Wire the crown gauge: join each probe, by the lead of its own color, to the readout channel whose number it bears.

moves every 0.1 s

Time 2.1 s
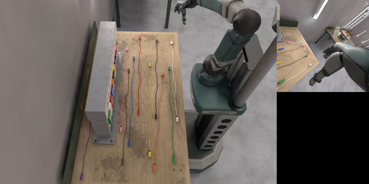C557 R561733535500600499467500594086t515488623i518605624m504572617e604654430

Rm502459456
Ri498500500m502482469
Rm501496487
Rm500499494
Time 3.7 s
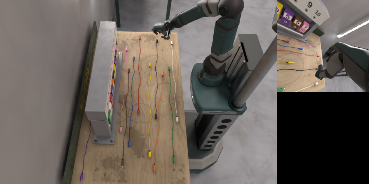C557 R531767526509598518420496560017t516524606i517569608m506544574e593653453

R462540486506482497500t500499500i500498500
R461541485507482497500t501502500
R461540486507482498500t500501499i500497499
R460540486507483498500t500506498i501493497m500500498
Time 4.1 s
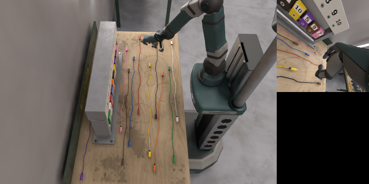C557 R516784522507595529407496537015t517525606i517566607m506544574e576658467

R461541486507483498500t500501500i500501500m500500501
R461542485507483498500i500503501m500500501
R461541485507484498500
R461541485507484498500
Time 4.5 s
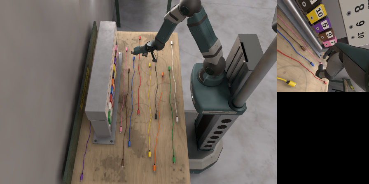C557 R500802517503592540401497513015t517526606i518568608m506544574e557669476

R461541485508484498500
R464538486507486499500
R469533488506488499500
R476525490505491499500
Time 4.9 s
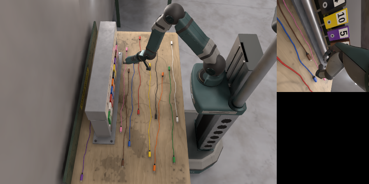C557 R486817513497587549400500494015t517526606i518568608m506544574e541683479

R482518493504493500500
R488512495503496500500
R492508496502497500500
R495505497
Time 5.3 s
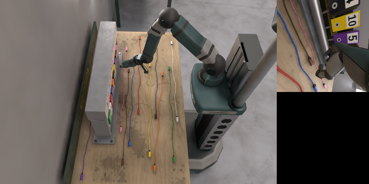C557 R482821511494585552401500488015t517526606i518568608m506544574e536690479

hold
hold
R500502499
R500512499499500500500
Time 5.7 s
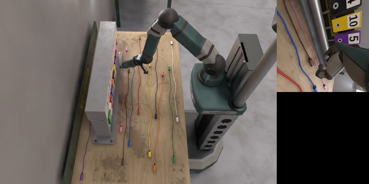C557 R481822511494585551401500488015t517526606i518568608m506544574e535690479

R500522498
R501525498
R500523499t501505500i500495500
R500517500
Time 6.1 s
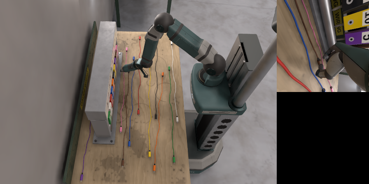C557 R481831510494586551401500488014t517527606i518567608m506544574e531698481

R500511500i500495500
R501507500i500495500
Rt500501500i501495500
R500502499t500502500i501495500
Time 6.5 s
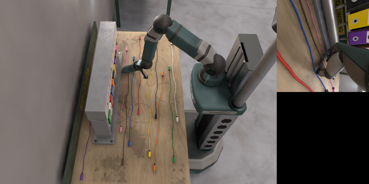C557 R481835510494586551401500488006t518531606i518560608m506544574e530701482

Rt500503500i501495500
Ri500495500
R501503500t500501499i500498499
Rt501504498i501495498m500500497
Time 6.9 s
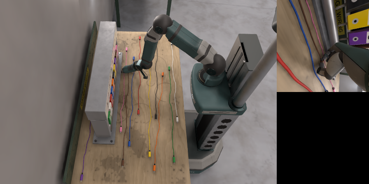C557 R481835510493586551401500488003t517532606i518558608m506544574e529701481

Rt501507497i501493497
Rm500500497
Rm500500497
R502502500t501508496i502492496m500500497
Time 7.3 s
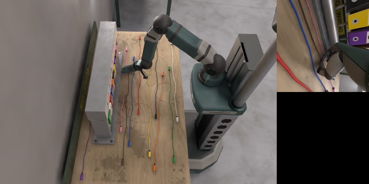C557 R481835510493586551401500488002t517533606i518558608m506544570e529702481

R502499500t501511495i502489495m500500497
R502495500t501511494i502489494m500500497
R501490500t501510495i501490495m500500497
R500488500501499499500t501507497i501493497m500500497
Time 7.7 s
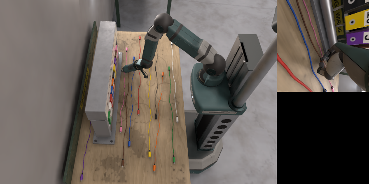C557 R481832510494586551401500488002t517534606i518557608m506544566e530699481

R501490500503496497500t501505497i501494497m500500497
R502493501505493495500
R503493500508490493500m500501498
R503493500509488491500
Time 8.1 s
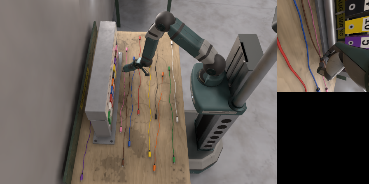C557 R482829510494581558403510476003t518533606i518557608m506544563e532696480

R503492500509487491500
R504492500509487491500
R504491500509487491500
R503491500508487491500
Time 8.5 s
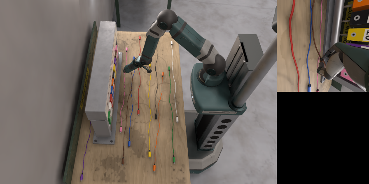C557 R484825510493575566411524462003t518533606i518557608m506545563e534692478

R503492500508487491500
R503491500508486491500
R503491500508486492500
R503491500508486492500
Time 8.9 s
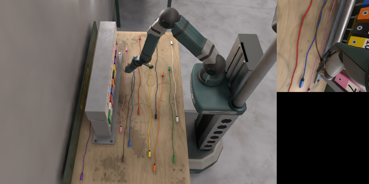C557 R485821511487567573426542448003t518533606i518557608m506545563e536688477

R503491500508486492500
R502491500508486492500
R501491500508486492500
R500491501507485492500
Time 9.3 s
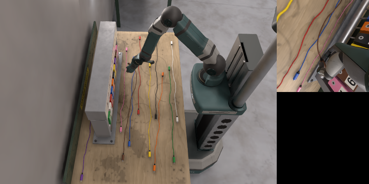C557 R485817511479561576441555440003t518533606i518557608m506545563e538685475

R500490501507485492500
R500490501507485492500
R499490501507485492500
R498490502507485493500
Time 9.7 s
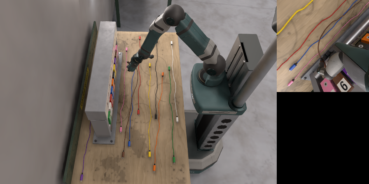C557 R484812511467555577465568436003t518533606i518557608m506545563e540681474

R497491502506485493500
R496491503506485492500
R495491503506485492500
R494493503506485493500
